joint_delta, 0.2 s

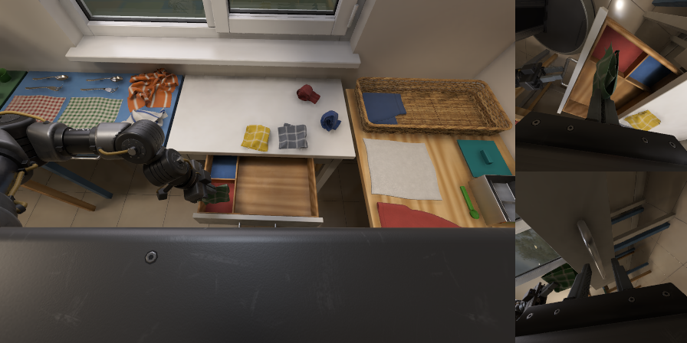R joints 0 6 -115 48 78 -3 -35, 233 -12 713, 84 50 -22, -26 1 -97, 37. L joints 61 40 -96 126 -59 -33 87, 354 149 898, 9 -33 -94, 97 26 0, 3. Torso joints 862. Base. Head 0 64. Camera 112 0 1536, 43 0 -90, 0 -100 0

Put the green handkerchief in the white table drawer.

R485519521524500526482500 L505457498490480461619501 B500500500
